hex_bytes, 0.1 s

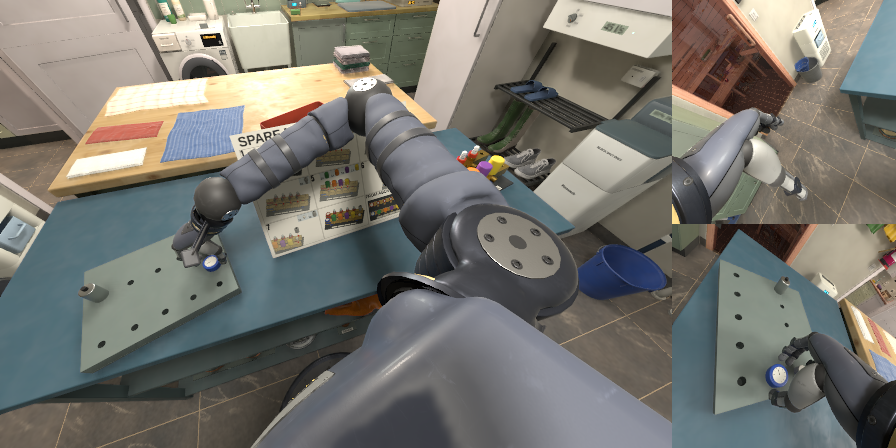R -302 473 256, 1 100 0, -100 1 4, 47, tips 15 16 124, 23 78 125, 7 78 125, -10 40 65, -21 39 59. L -568 289 -298, 0 100 0, 96 0 -27, 96, tips 15 12 123, 21 -106 124, 4 -106 125, -12 -107 122, -28 -104 102. Base. Head -45 52. Camera 528, 0 79 61, 100 0 0

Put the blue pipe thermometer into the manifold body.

7FC8028017FA80268481D800800800800800800800800800800800800800800800800800800800800800000800800800800800800800800800800800800800800800800800800800800
